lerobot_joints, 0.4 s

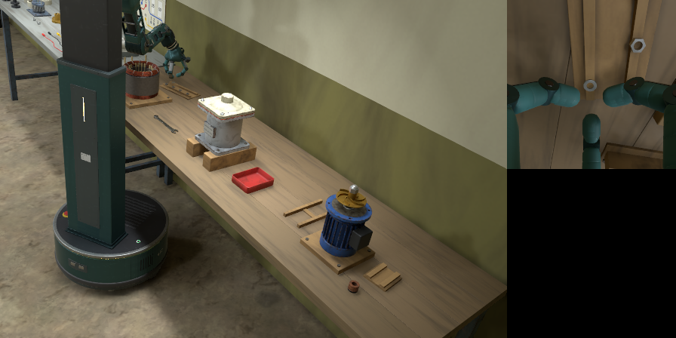R joints -8 18 78 -33 -72 -122, 525 2 45, 0 0 -100, -69 72 0, 26, tips 0 -21 136, 18 11 136, -19 11 137. Torso joints 728. Base. Camera -1611 -1150 986, 82 25 -51, 37 -92 13
{"j1.pos": -7.6, "j2.pos": 17.7, "j3.pos": 77.5, "j4.pos": -33.0, "j5.pos": -72.2, "j6.pos": -122.3, "grip.pos": 18, "thumb_x.pos": 0.0, "thumb_y.pos": -21.4, "thumb_z.pos": 136.5, "index_x.pos": 18.4, "index_y.pos": 10.6, "index_z.pos": 136.5, "middle_x.pos": -18.6, "middle_y.pos": 10.7, "middle_z.pos": 136.6, "t1.pos": 727.7, "forward.pos": 0.0, "left.pos": 0.0, "turn_left.pos": 0.0}

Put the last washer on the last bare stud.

{"j1.pos": -7.6, "j2.pos": 17.9, "j3.pos": 70.3, "j4.pos": -34.6, "j5.pos": -65.7, "j6.pos": -118.3, "grip.pos": 18, "thumb_x.pos": 0.0, "thumb_y.pos": -21.6, "thumb_z.pos": 136.5, "index_x.pos": 18.3, "index_y.pos": 11.1, "index_z.pos": 136.4, "middle_x.pos": -18.2, "middle_y.pos": 10.6, "middle_z.pos": 136.5, "t1.pos": 727.7, "forward.pos": 0.0, "left.pos": 0.0, "turn_left.pos": 0.0}
